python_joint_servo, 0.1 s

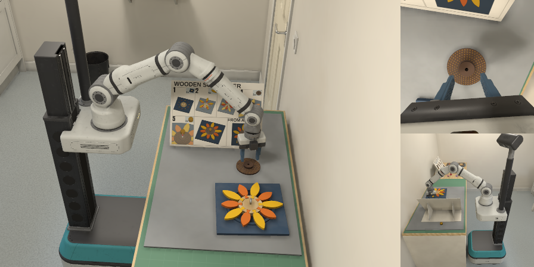R joints 12 52 78 1 49 -116, 693 -136 68, 1 1 -100, 97 22 1, 56. Torso joints 518. Base. Camera 549 -1638 1339, -4 79 -61, 100 6 1
arm.servo_j([0.215, 0.915, 1.362, 0.010, 0.857, -2.019])
arm.gripper.move(0.056)
torso.move(0.518)
base.move(0.000, 0.000, 0.000)

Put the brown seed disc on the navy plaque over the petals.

arm.servo_j([0.205, 0.919, 1.371, 0.011, 0.854, -2.051])
